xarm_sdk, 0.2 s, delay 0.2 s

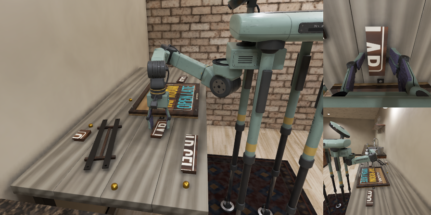R 508 195 27, 0 0 -100, 100 -2 0, 64. Base. Camera 332 964 479, 19 -89 -42, -98 -19 -4
arm.set_servo_cartesian([507.8, 194.8, 26.9, 179.9, -0.1, 88.7])
arm.set_gripper_position(456)
base.move(0.0, 0.0, 0.0)

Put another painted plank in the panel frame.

arm.set_servo_cartesian([507.8, 194.7, 27.1, 179.9, -0.1, 88.7])
arm.set_gripper_position(277)
